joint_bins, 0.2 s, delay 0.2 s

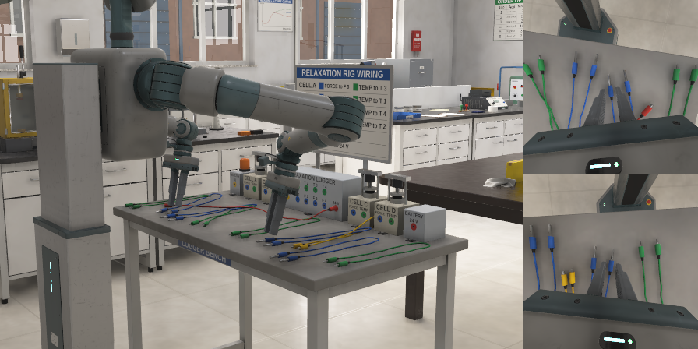R joints 76 47 -104 121 -95 75 87, 410 -204 37, -25 6 -97, 21 98 0, 22. L joints 63 63 -88 123 -98 81 77, 391 312 37, -25 -7 -97, -30 95 0, 23. Torso joints 785. Base. Camera -838 -1776 542, 60 78 -17, 79 -61 -1

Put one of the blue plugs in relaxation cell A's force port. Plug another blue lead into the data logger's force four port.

127 128 128 127 128 128 127 45 127 128 128 127 127 128 128 47 128 128 128 128
